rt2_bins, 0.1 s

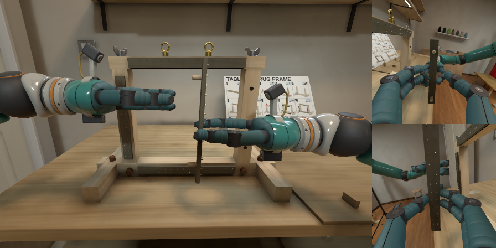R 467 -30 170, 3 100 1, 99 -3 -14, 17, tips 0 -17 145, 12 18 146, -12 17 147. L 473 36 225, 2 -100 -3, -99 -2 15, 40, tips 0 29 146, 12 -28 147, -12 -28 147. Base. Head 0 16. Camera 201 0 262, 96 0 -28, 0 -100 0

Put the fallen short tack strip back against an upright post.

0 125 125 131 135 140 122 250 128 128 128 128 128 128 128 128 128 126 131 133 142 127 126 174 128 128 128 128 128 128 128 128 128 128 128 128 128 128
